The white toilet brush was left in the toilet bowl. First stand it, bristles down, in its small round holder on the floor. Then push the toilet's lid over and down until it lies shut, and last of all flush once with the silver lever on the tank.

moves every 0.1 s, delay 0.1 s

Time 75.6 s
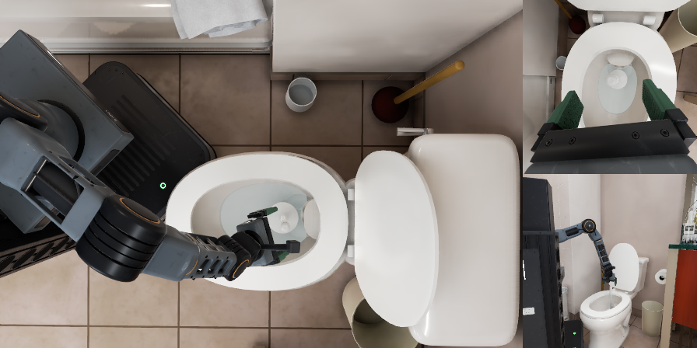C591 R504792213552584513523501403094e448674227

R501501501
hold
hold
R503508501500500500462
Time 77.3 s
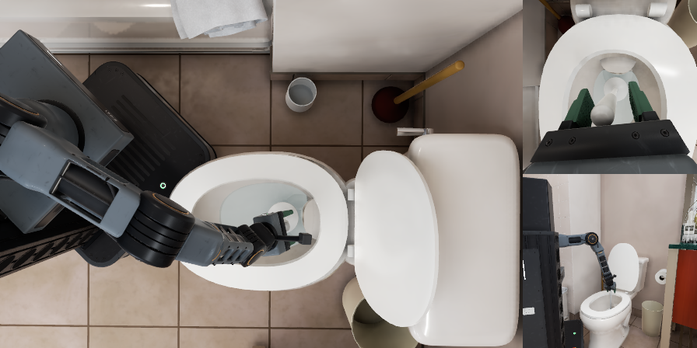C591 R512812214553584512522500402052e455694227

R500499500500500500460
R500499500500500500460
R500500500500500500466
hold
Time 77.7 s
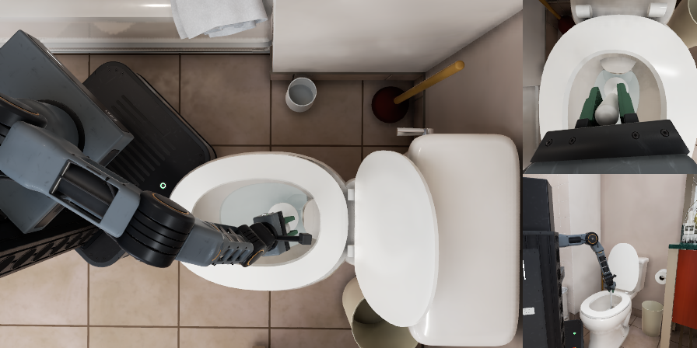C591 R512812214553584512522500402024e455694227

hold
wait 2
R500491500
R500480500
R501467500
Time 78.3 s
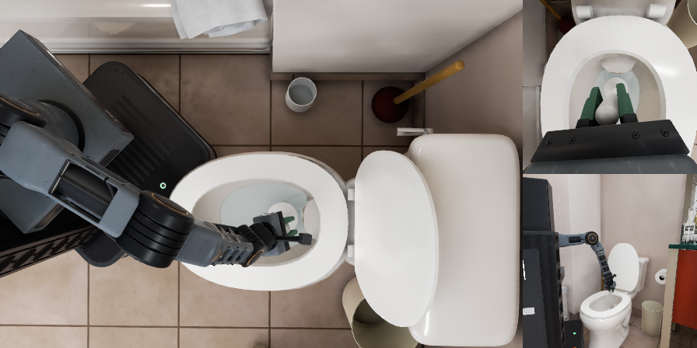C591 R512808214553584512522500402023e454691228

R500459500
R500451500
R500446499
R501444499
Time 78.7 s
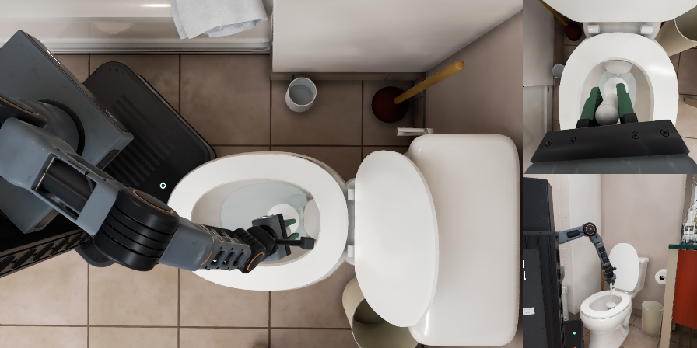C591 R511792214553584512522500402023e451678229

R501443499
R501444500
R501444500
R501444501
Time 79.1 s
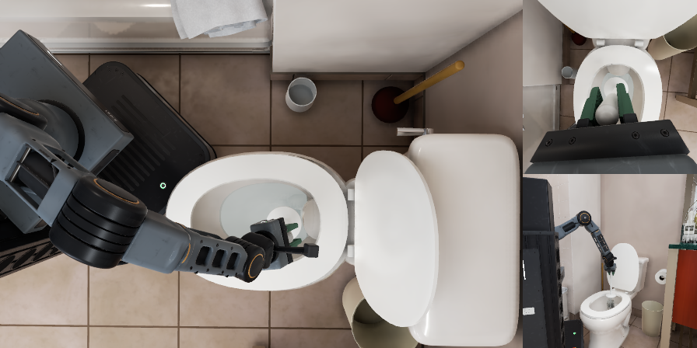C591 R511766214553584512522500402023e441657235

R502443503
R502445509500498500500
R503448518500496500500
R505455530500494499500
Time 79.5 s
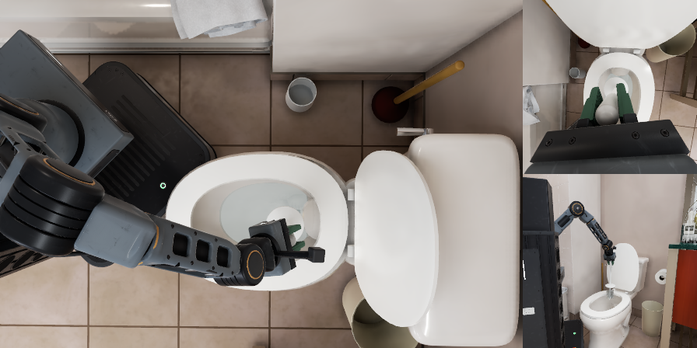C591 R512743218552584513524500403023e432644242

R506462540500492499500
R507474548500490500500
R507484553500489500500
R507494556500489500500
